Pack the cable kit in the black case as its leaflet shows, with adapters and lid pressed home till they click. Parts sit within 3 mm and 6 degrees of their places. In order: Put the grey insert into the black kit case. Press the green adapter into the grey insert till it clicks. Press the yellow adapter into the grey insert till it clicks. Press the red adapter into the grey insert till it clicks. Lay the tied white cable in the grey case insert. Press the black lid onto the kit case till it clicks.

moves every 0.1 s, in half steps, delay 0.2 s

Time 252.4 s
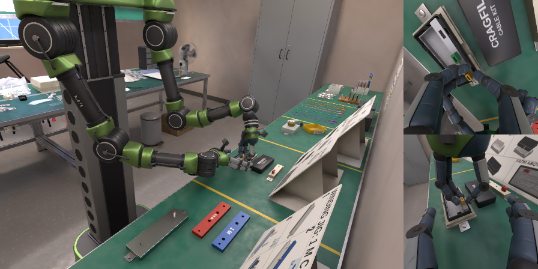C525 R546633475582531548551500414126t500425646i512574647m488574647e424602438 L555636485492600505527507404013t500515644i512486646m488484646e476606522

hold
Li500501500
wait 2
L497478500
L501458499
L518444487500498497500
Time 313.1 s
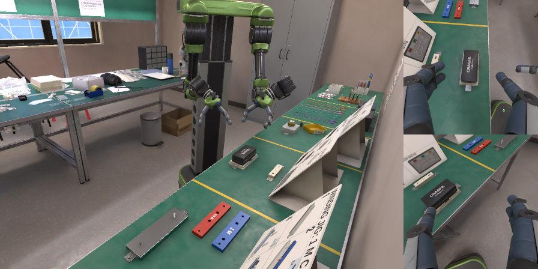C525 R521611522511565424401500486126t500425646i512574647m488574647e487605642 L567604513460570441420504560094t500556646i512445647m488445647e596598614

hold
hold
hold
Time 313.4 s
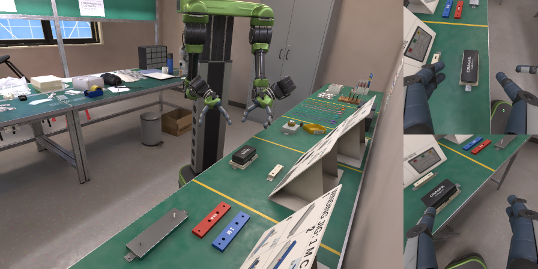C525 R521611522511565424401500486126t500425646i512574647m488574647e487605642 L567604513460570441420504560094t500556646i512445647m488445647e596598614

done
